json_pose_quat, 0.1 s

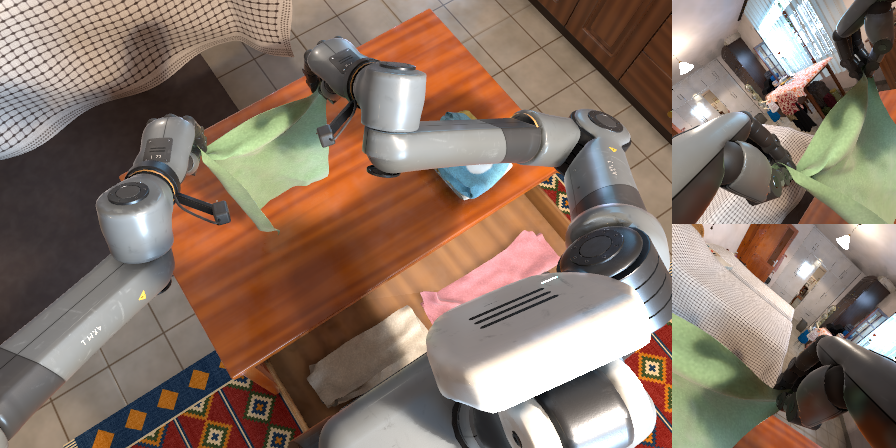R 548 -127 1111, 25 -1 -97, 97 -2 25, 0, tips 15 48 120, 24 56 125, 6 54 124, -13 50 121. L 554 90 1114, 26 -20 -94, -82 46 -33, 0, tips 15 -49 120, 24 -55 124, 6 -56 124, -13 -50 121. Base. Camera 110 117 1834, 31 -18 -93, -53 -85 -1
{"right": {"position": [0.548, -0.127, 1.111], "rotation": [0.092, 0.709, 0.694, 0.087], "gripper": 0.000, "thumb": [0.015, 0.048, 0.120], "index": [0.024, 0.056, 0.125], "middle": [0.006, 0.054, 0.124], "ring": [-0.013, 0.050, 0.121]}, "left": {"position": [0.554, 0.090, 1.114], "rotation": [0.066, -0.495, 0.853, -0.154], "gripper": 0.000, "thumb": [0.015, -0.049, 0.120], "index": [0.024, -0.055, 0.124], "middle": [0.006, -0.056, 0.124], "ring": [-0.013, -0.050, 0.121]}, "base": [0.000, 0.000, 0.000]}

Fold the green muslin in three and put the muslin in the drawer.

{"right": {"position": [0.546, -0.127, 1.110], "rotation": [0.088, 0.709, 0.694, 0.086], "thumb": [0.020, 0.070, 0.108], "index": [0.022, 0.037, 0.116], "middle": [0.006, 0.046, 0.120]}, "left": {"position": [0.552, 0.090, 1.113], "rotation": [0.060, -0.447, 0.877, -0.166], "thumb": [0.021, -0.070, 0.108], "index": [0.022, -0.037, 0.116], "middle": [0.006, -0.047, 0.120]}}
